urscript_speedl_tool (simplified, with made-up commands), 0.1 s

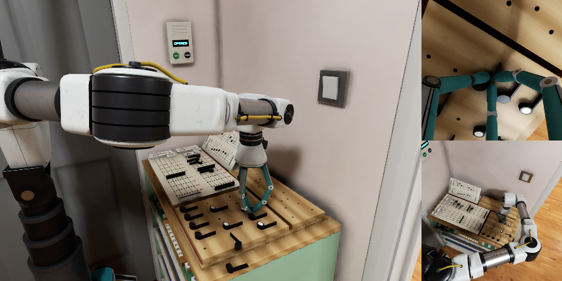R 93 434 614, 0 100 0, 41 0 -91, 9, tips 0 -10 200, 9 6 199, -10 6 199. Base. Camera 1249, -2 34 94, 100 5 0

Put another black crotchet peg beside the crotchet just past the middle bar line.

speedl(in_tool([0.000, 0.000, 0.000, 0.00, 0.00, 0.00]), a=5)
rq_move(254)
set_thumb([0.000, 0.000, 0.000])
set_index([0.000, 0.000, 0.000])
set_middle([0.000, 0.000, 0.000])
set_base([0.000, 0.000, 0.00])
